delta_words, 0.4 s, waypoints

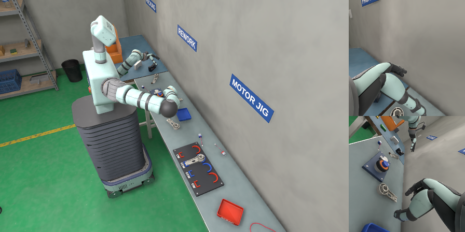R 1 968 1176, 24 94 23, -5 -22 97, 28, tips 13 11 105, 13 68 105, 5 37 62. L -143 919 1594, 79 61 -8, -11 0 -99, 81, tips 13 10 103, 18 -89 104, 3 -90 105. Base. Camera 1080, 0 70 71, 100 0 0

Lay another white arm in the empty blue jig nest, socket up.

R left 19 down 10 away 77 tipnear 10 ccw 17 tipright 13 open 1t500500500i500500500m500500499 L away 1 tipaway 0t500500500i500500500m500500500 B500500500
